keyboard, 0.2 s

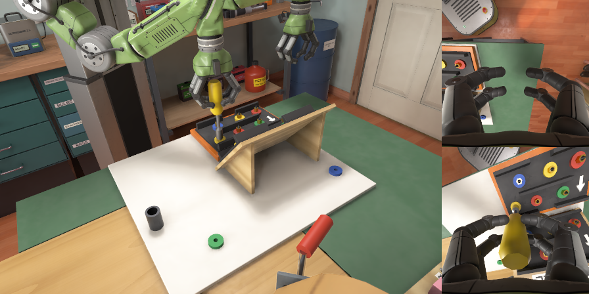R -40 378 715, 0 100 0, 97 0 25, 16, tips 18 -16 130, 18 16 131, -18 15 130, -18 -15 131. L 221 372 970, 0 100 0, 86 0 51, 30, tips 18 23 131, 18 -23 131, -18 -22 130, -18 23 131. Base. Camera 529, -4 59 81, 100 7 0

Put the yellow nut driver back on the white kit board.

R> r9 x15 index 0 2 1 middle 0 1 1 ring 0 -2 1
